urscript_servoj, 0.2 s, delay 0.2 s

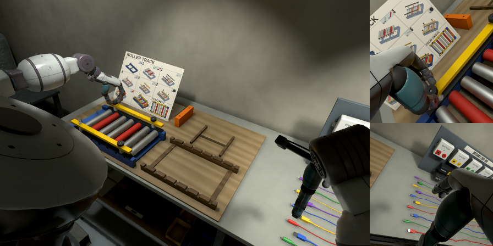R joints 105 59 -45 126 -111 102 -126, 634 -256 321, 0 0 -100, 100 0 0, 119, tips 21 -14 152, 30 130 154, 6 130 155. L joints 86 91 -59 86 102 -54 -18, 646 727 126, -1 -1 -100, -99 16 1, 21, tips 20 -39 152, 30 -81 154, 6 -80 154. Torso joints 411. Base. Camera 128 -288 795, 59 55 -59, 72 -70 6
servoj([1.8290, 1.0358, -0.7837, 2.1919, -1.9303, 1.7769, -2.1966]) # right
rq_move(0) # right
set_thumb([0.021, -0.014, 0.152]) # right
set_index([0.030, 0.130, 0.154]) # right
set_middle([0.006, 0.130, 0.155]) # right
servoj([1.5083, 1.5960, -1.0213, 1.4980, 1.7834, -0.9389, -0.3224]) # left
rq_move(209) # left
set_thumb([0.020, -0.039, 0.152]) # left
set_index([0.030, -0.081, 0.154]) # left
set_middle([0.006, -0.080, 0.154]) # left
set_torso([0.411])
set_base([0.000, 0.000, 0.0000])

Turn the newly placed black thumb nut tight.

servoj([1.4634, 1.6253, -0.9917, 1.6762, 1.2676, -0.9581, 0.5670]) # left
rq_move(183) # left
set_thumb([0.022, -0.030, 0.154]) # left
set_index([0.030, -0.083, 0.154]) # left
set_middle([0.006, -0.083, 0.155]) # left
set_base([0.000, 0.000, -0.0002])
